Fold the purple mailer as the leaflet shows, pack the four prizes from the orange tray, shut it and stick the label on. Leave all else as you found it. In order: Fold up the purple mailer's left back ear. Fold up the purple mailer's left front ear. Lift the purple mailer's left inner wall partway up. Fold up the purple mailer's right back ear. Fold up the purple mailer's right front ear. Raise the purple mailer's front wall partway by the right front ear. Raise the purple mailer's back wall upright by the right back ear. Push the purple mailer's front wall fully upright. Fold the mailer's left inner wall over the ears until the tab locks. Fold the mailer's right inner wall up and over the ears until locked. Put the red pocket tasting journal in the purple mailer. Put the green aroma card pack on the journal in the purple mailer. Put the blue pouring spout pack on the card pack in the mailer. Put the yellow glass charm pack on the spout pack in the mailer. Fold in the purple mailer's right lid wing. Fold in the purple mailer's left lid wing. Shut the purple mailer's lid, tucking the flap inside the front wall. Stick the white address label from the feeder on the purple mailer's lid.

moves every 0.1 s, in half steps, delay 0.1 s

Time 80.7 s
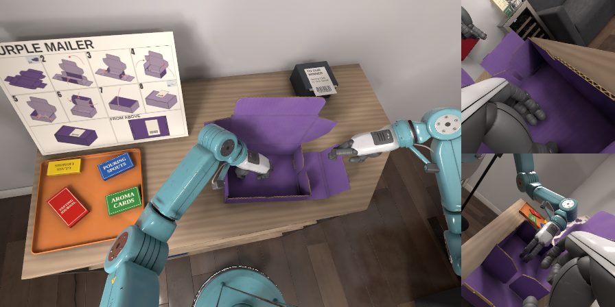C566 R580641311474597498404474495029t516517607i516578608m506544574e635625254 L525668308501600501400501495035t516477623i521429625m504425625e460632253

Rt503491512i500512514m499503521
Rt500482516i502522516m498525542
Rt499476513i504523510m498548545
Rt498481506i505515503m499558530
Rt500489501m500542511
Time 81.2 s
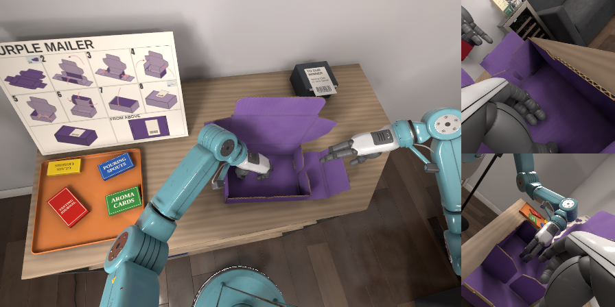C566 R580641311474597498404474495077t516496624i518603624m504574621e635625254 L525668308501600501400501495035t516477623i521429625m504425625e460632253

Rt499495499m500522501
hold
R501502504t499504501i500496501m500499499
R516504504503502506500t499511501i500489501m500492500
R534504505509504511500i500485501m500488500e524500476
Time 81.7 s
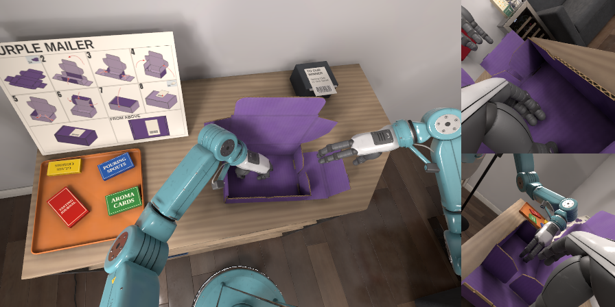C566 R580641311474596499404474495096t515490624i521603625m504604625e635625254 L525668308501600501400501495035t516477623i521429625m504425625e460632253

R547506507511506514500t500512500i501487500m500488500
R548506508511506514500t500511500i501489500m500488500
R547508507510504515500t500512500i500488500m500488500
R547508507510504515500t500513500i500490500m500488500
R548508508510504515500t500505500i500495500m500495500
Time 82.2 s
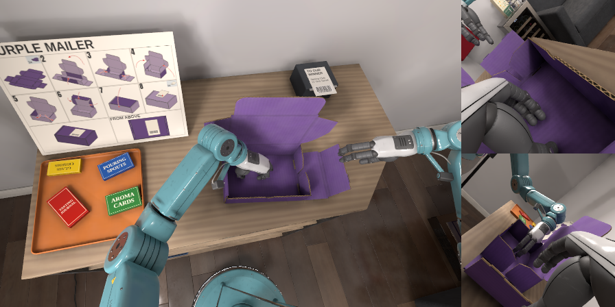C566 R592642312461592509408461496060t515509625i521582625m504585625e640626247 L525668308501600500400501495035t516477623i521429625m504425625e460632253

R547508510511506514500t500503500i500497500m500495500
R542510508511506514500t500498500i500499500m500499500
R538514507510506515500t500504500i500496500m500498500
R531518508507504513500t500500499i500499500m500499500
R521520510506502508500t500503500i500498500m500498500
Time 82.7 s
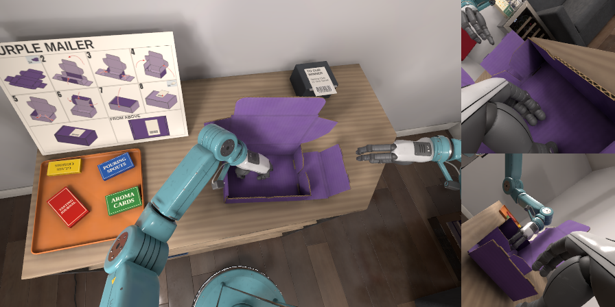C566 R603644314450584521414449496050t515514625i521577625m504580625e643628241 L525668308501600501400501495035t516477623i521429625m504425625e460632253

R511524511t500511499i500493499m500495499
R504528513t500502500i500501500m500499500
R499530513500500500500
R494532511
R493534513
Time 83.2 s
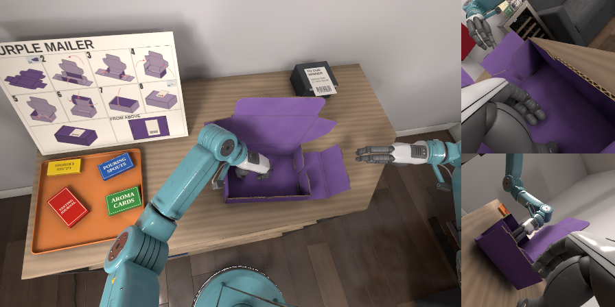C566 R605650317447582522416447495044t515518624i521577625m504577625e641629242 L525668308501600501400501495035t516477623i521429625m504425625e460632253

R492534514
R490534513
R489536511
R462538507
R428536502
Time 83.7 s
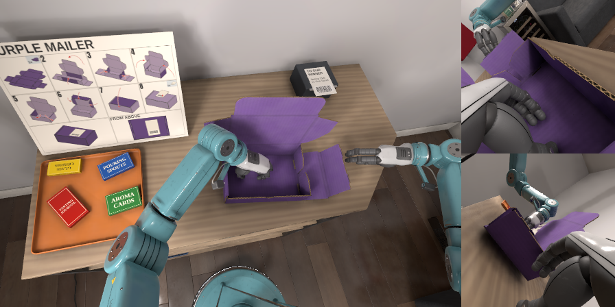C566 R602659319447582523415447495046t515517624i521577625m504578625e637631245 L525668308501600501400501495035t516478623i521429624m504425625e460632253

R424510498500500503500
R445478499500500506500
R455462500500500508500
R450462499499500510500
R445468499499500513500
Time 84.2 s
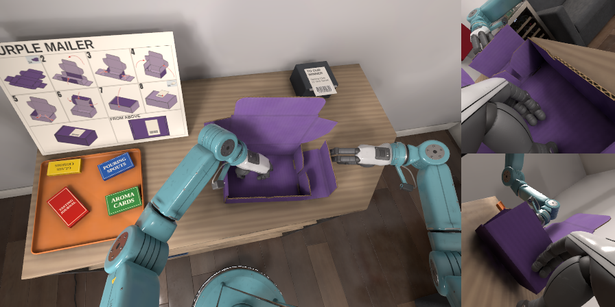C566 R586657318444580523418443495045t515517624i521576625m504578625e632636243 L525668308501600500400501495035t516478623i521429624m504426625e460631253

R441474500499500513500e484512499
R438484500499500513500i500503500
R436494499499500513500i500504500
R435504498499500513500
R436510499500500511500
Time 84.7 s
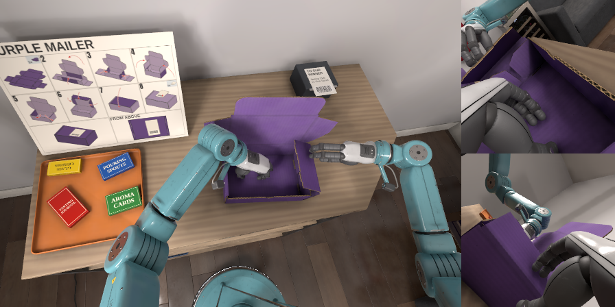C566 R569651318435573522425434496046t515516624i521578625m504578625e627640243 L525668308501600500400501495035t516478623i521429624m504425625e460632253

R446514500501500496500i500502501
R458514500501500476500i500500501m500499500
R472514503501500465500t500503500i500498500
R482514504503500460500t500507499i500495499m500498499
R486516506503500460500t500500501i500498499m500499500
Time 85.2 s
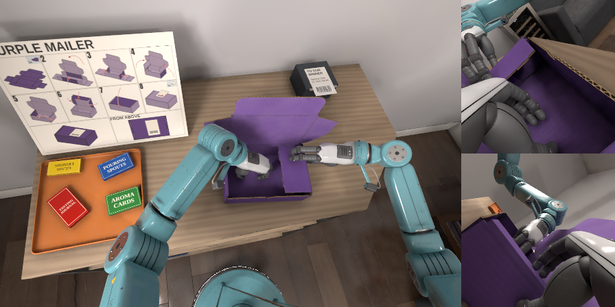C566 R558654317447581523416446495045t515517624i521579626m504577625e623641244 L525668308501600501400501495035t516478623i521429624m504425625e460632253

R489518506501500462500t500499500
R493528504505502475500i500499501
R499538501510504490500i500501501m500499500
R501536499514506497500t500502500i500499500
R503522500517506494500t500507499i500496499m500498499
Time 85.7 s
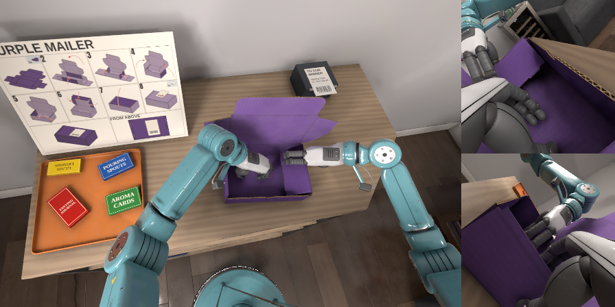C566 R557661317467590529406467495045t515517624i521578626m504576625e624639246 L525668308501600501400501495035t516477623i521429624m504425625e460632253

R503514500518506490500
R501514499518504487500i500496500m500498500
R501512499518504487500t501505500i500495500m500498500
R503510500520504486500t501505500i500494500m500497500
R504510501518504484500t501506499i500494499
